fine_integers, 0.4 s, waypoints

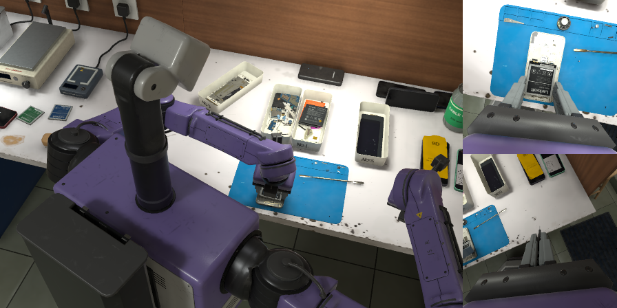R 462 -348 176, 49 4 -87, 9 -100 0, 7. L 428 -18 33, 29 19 -94, 36 -93 -7, 55. Base. Camera -346 -445 1165, 54 39 -75, 58 -81 0
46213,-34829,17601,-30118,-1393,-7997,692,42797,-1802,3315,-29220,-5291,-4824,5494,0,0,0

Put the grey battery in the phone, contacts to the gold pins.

46181,-34804,17617,-30120,-1395,-7998,0,42841,-1692,2969,-29679,-5753,-5366,4907,3,0,-5
